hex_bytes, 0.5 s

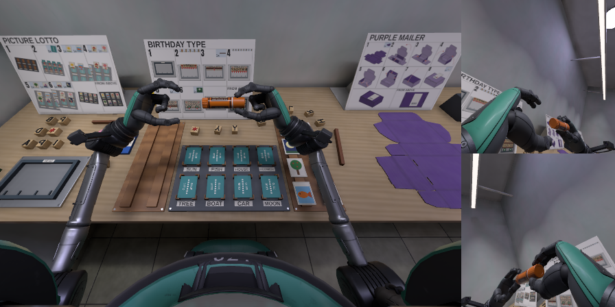R 23 247 330, -100 0 0, 0 -65 76, 20, tips 15 28 124, 24 63 125, 7 62 125, -10 43 56, -22 42 51. L -144 250 327, 100 0 0, 0 64 -77, 66, tips 15 -6 124, 24 -87 126, 6 -87 126, -10 -40 66, -21 -39 59. Base. Head 0 48. Camera 493, 0 82 57, 100 0 0

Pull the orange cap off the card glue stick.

8087FA7FA800800800F2F8008008008008008008008008008008008008008008007FB8018F28008008007BF7FF77980080088280080088F800800800800800800800800800800800800
